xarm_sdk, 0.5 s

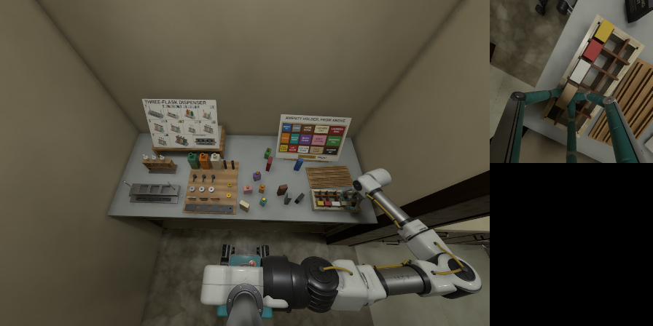R 406 -562 77, -2 0 -100, 100 0 -2, 14, tips 0 -27 199, 5 4 199, -5 4 199. Base. Camera 51 -10 1100, 50 2 -87, 3 -100 -1
arm.set_servo_cartesian([405.5, -562.3, 76.8, -178.9, -0.3, 89.7])
arm.set_gripper_position(67)
arm.move_thumb(0.0, -26.7, 199.2)
arm.move_index(4.9, 3.9, 198.7)
arm.move_middle(-5.4, 4.1, 199.0)
base.move(0.0, 0.0, 0.0)

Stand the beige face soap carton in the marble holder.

arm.set_servo_cartesian([405.1, -562.3, 66.0, -179.0, -0.3, 89.7])
arm.set_gripper_position(0)
arm.move_thumb(0.0, -12.4, 195.8)
arm.move_index(-2.1, -6.6, 194.1)
arm.move_middle(2.4, -5.5, 194.7)
base.move(0.0, -0.1, 0.0)
